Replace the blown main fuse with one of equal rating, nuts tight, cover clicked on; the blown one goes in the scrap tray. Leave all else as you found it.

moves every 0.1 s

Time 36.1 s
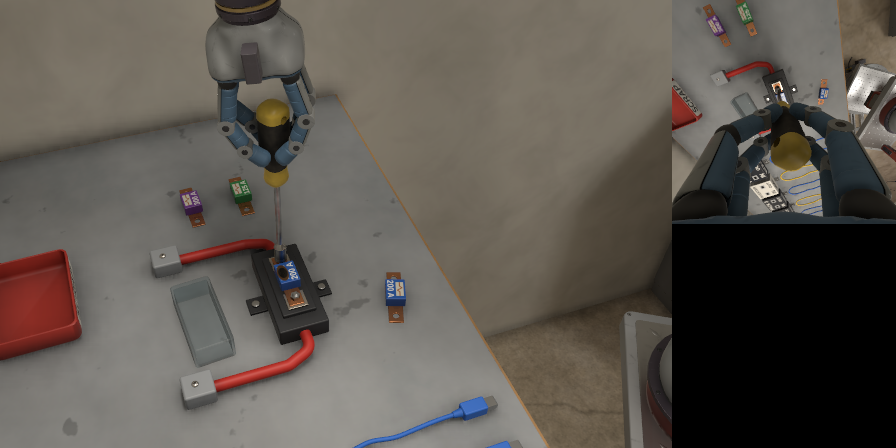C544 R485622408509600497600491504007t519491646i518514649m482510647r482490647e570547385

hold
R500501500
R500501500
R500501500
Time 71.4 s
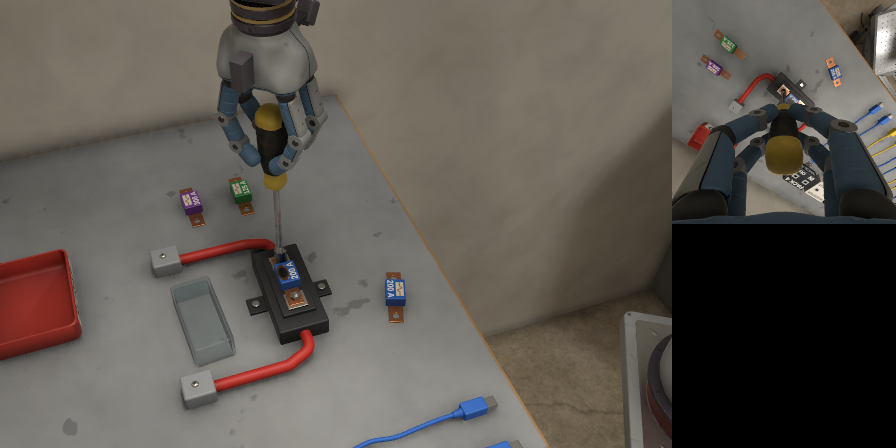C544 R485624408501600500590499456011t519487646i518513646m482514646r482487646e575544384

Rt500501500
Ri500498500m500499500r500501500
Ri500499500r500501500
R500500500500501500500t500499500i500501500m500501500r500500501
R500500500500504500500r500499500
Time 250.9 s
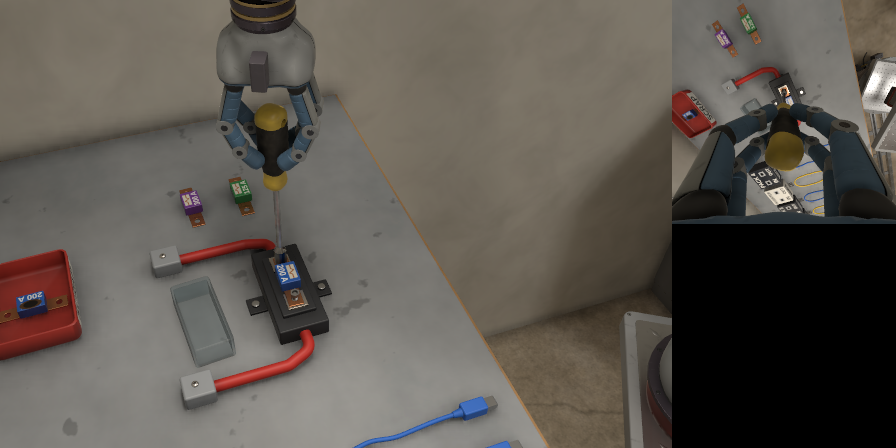C544 R485623408500600500600500493012t518486647i518514646m482514647r482486647e575544384

hold
hold
Rt500497500i500503500m500503500r500497500
R500500500500498500500t500493500i500508500m500506500r500492499
R500500500500496500500t500493500i500509500m500507500r500490499
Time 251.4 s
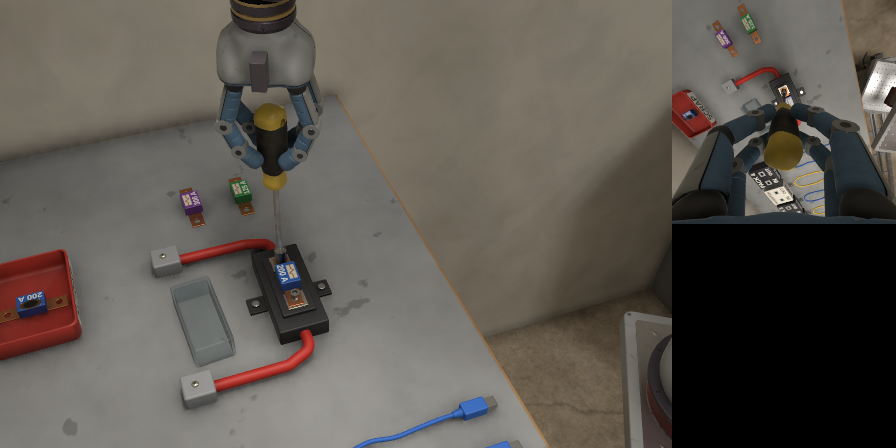C544 R485623408500600500600500495018t518483647i518517647m482517647r482483646e575544384

R500500500500492500500i500506500r500494500
R500500500500482500500i500502500r500498501
R500500500500469500500
R500500500500455500500i500499500r500501500
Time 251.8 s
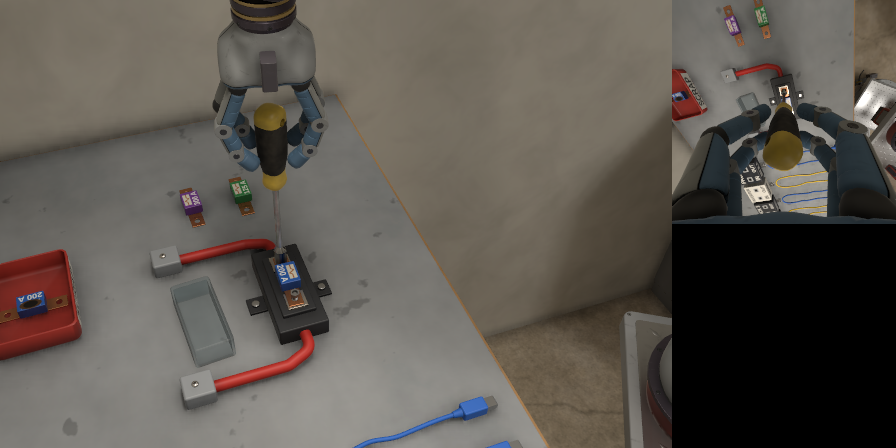C544 R485623408500600500599500513028t518478647i518522647m482522647r482477647e575544384

R500500500500445500500
R500500500500440500500
R500500500500438500500
R500500500500438500500
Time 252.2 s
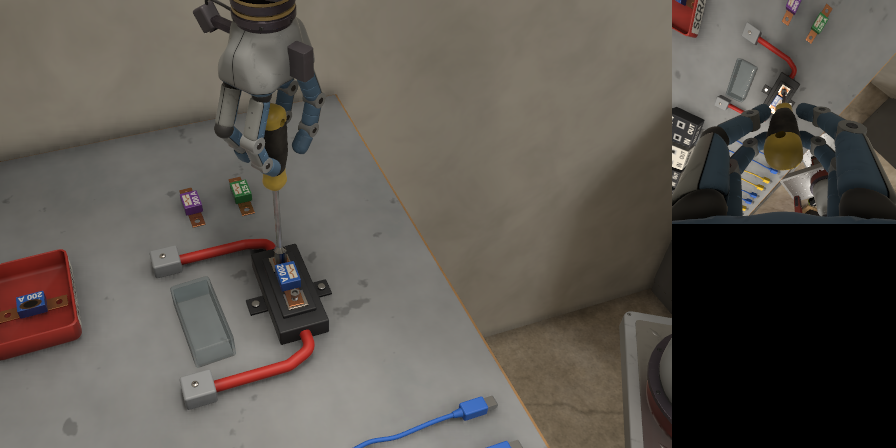C544 R485623408500600500560500580027t518478647i518521647m482522647r482478646e575544384

R500500500501438500500
R500500500501438500500
R500500500500438500500
R500500500500438500500
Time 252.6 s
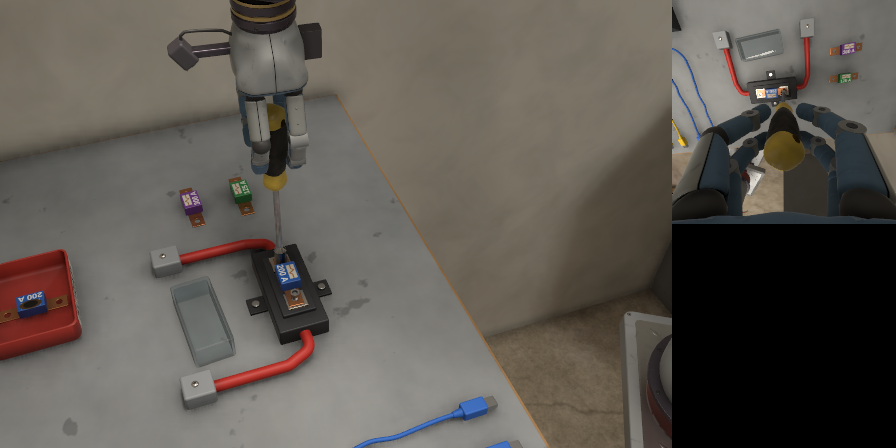C544 R485623408500600501464500593027t518478647i518521647m482522647r482478646e575544384

R500500500500439500500
R500500500500439500500
R500500500500438500500
R500500500500438500500
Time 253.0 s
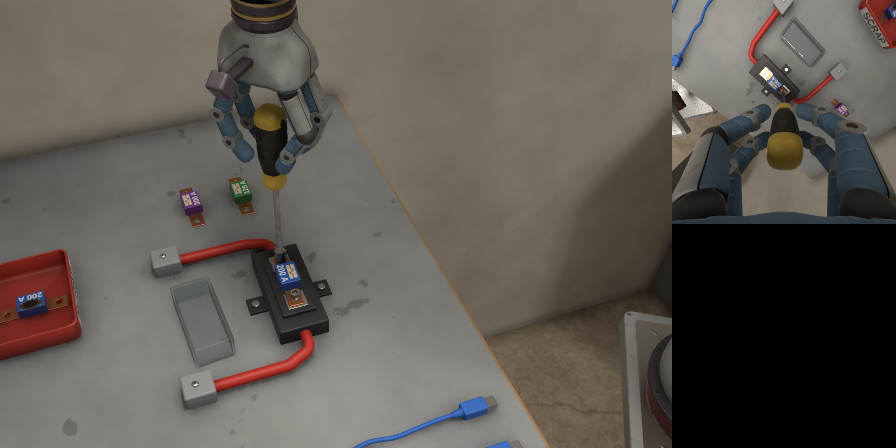C544 R485623408500600500405500531027t518478647i518521647m482522647r482478646e575544384

R500500500501438500500
R500500500501438500500
R500500500500438500500
R500500500500439499500
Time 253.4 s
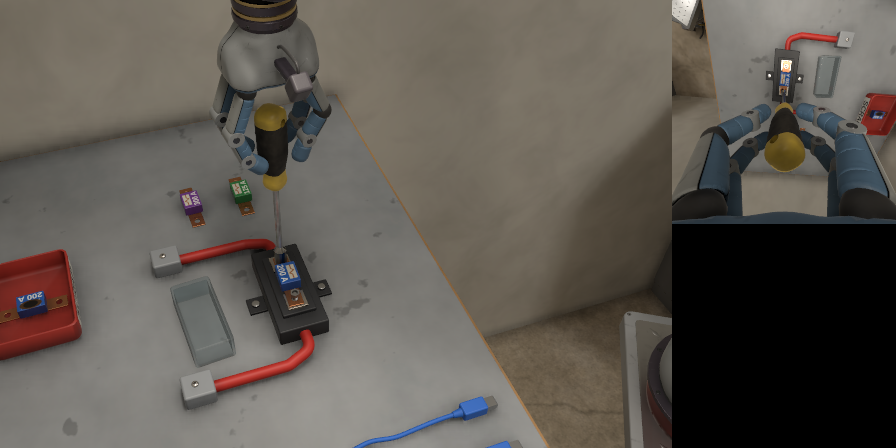C544 R485623408500600500417500445027t518478647i518521647m482522647r482478646e575544384

R500500500501439500500
R500500500501438500500
R500500500500438500500
R500500500500438499500
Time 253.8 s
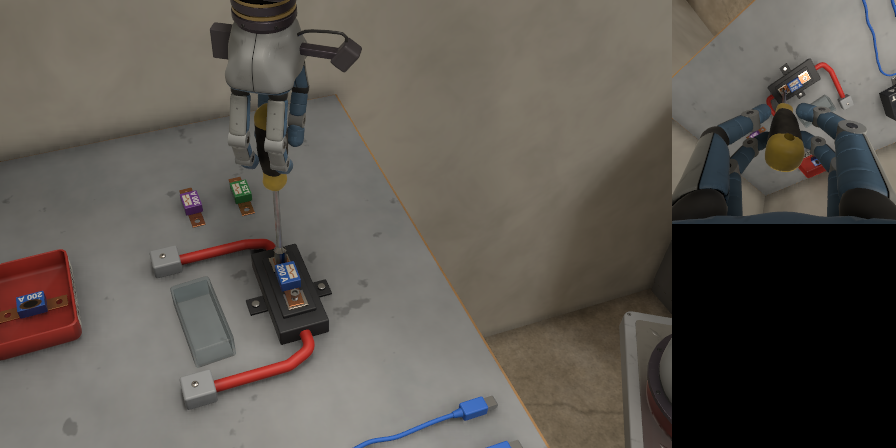C544 R485623408500600500491500400027t518478647i518521647m482522647r482478646e575544384

R500500500500439500500
R500500500500439500500
R500500500501440500500
R500500500501451500500
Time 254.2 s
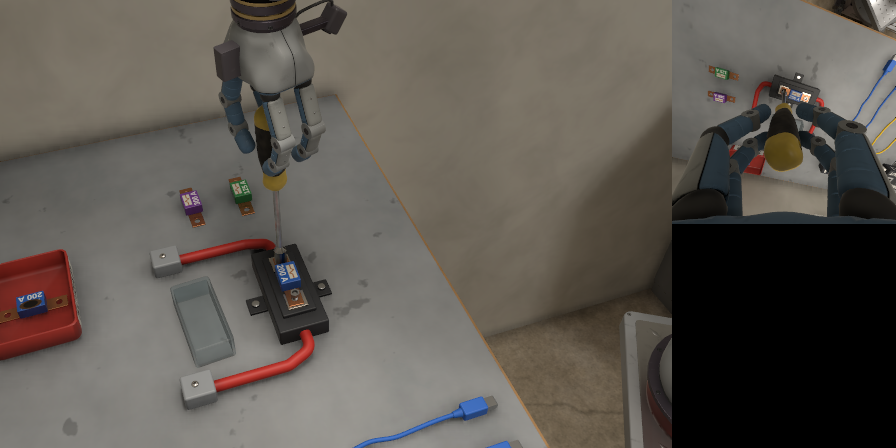C544 R485623408500600500571500429027t518478647i518521647m482522647r482478646e575544384

R500500500500465500500
R500500500500482500500
R500500500500494500500
hold
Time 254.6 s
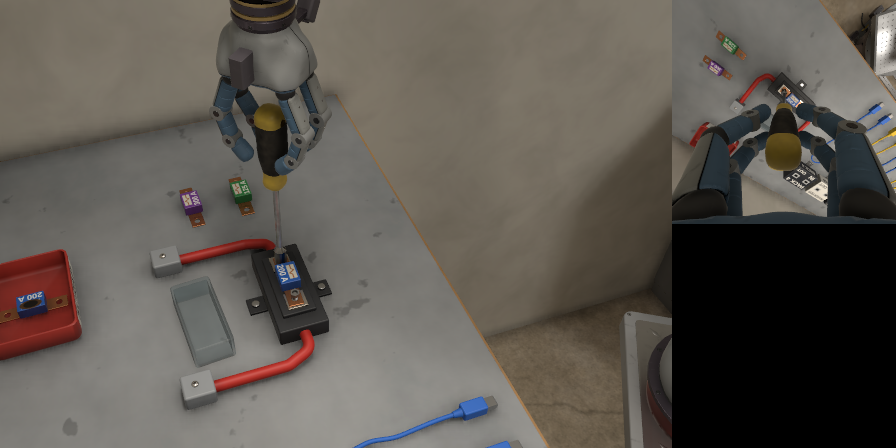C544 R485623408500600500590500456027t518478647i518521647m482522647r482478646e575544384

hold
Rt500503500i500498500m500498500r500501500
R500500500500501500500t500506500i500495500m500495500r500505500
R500500500500504500500m500495500
R500500500500508500500t500505500i500495500m500495500r500505500
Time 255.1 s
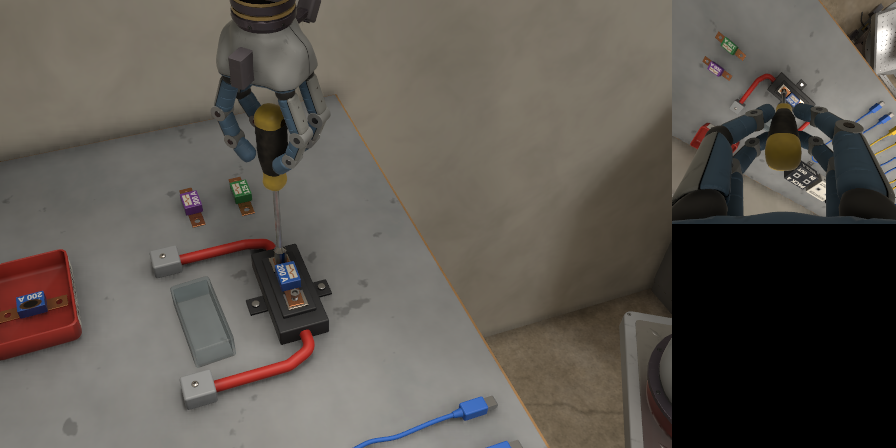C544 R485623408500600500588500453018t518483647i518518647m482518647r482482647e575544384

R500500500500518500500t500501500i500499500m500499500r500501500
R500500500500531500500t500508497i500489496m500489496r500511496
R500500500500545500500t500501500i500499500m500498500r500501500
R500500500500556500500t500504499i500496499m500495499r500504499
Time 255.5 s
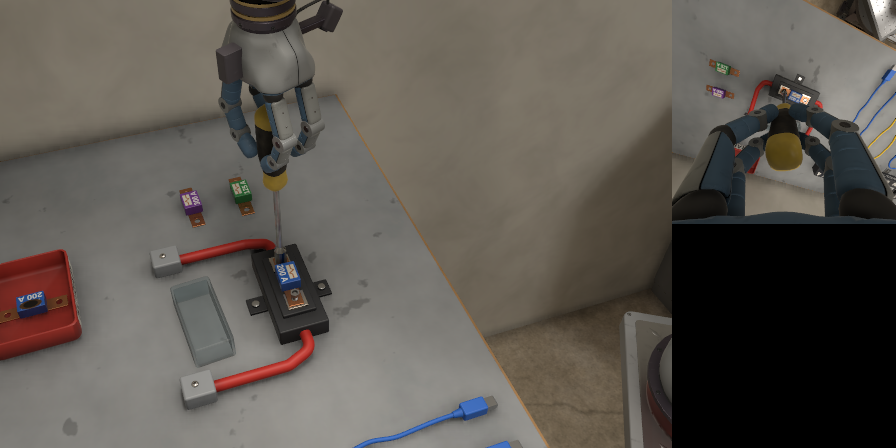C544 R485623408500600500569500428011t518487646i518514646m482514646r482485646e575544384

R500500500500561500500t500510496i500487495m500486494r500513495
R500500500500561500500t500516492i500478490m500477489r500522490
R500500500499561501500t500511495i500484493m500483493r500516493
R500499500499562501500t500508497i500489496m500488496r500511496
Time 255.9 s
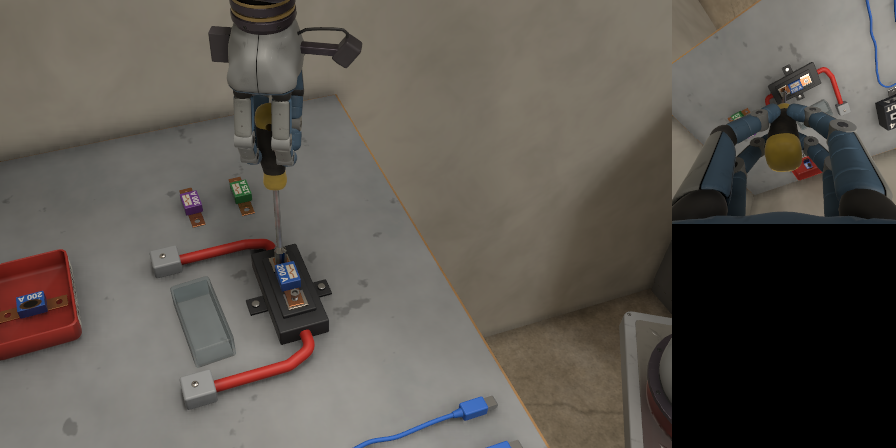C544 R485623408500600500479500402006t519489645i518511645m482512645r482488645e575544384

R500499500500562500500t499506498i500493497m500491497r500508497
R500499500500562500500t499505498i500494498m500493497r500506498
R500500500500562500500t499503499i500496499m500495498r500504499
R500500500499562500500t499502499i500498499m500496498r500503499
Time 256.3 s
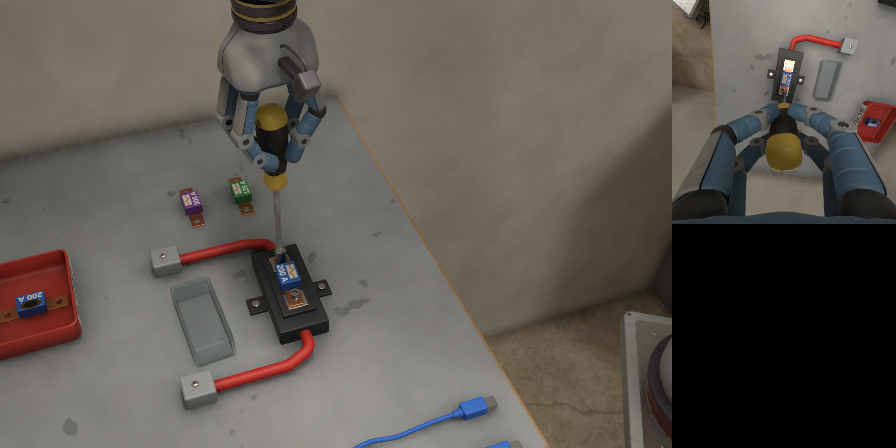C544 R485623408500600501416500446008t519488646i518512646m482513646r482487646e575544384

R500500500499561500500i500498499m500497499r500502499
R500500500500561500500t500501500i500499500m500498500r500501500
R500500500500562500500i500499500
R500500500500562500500m500497499
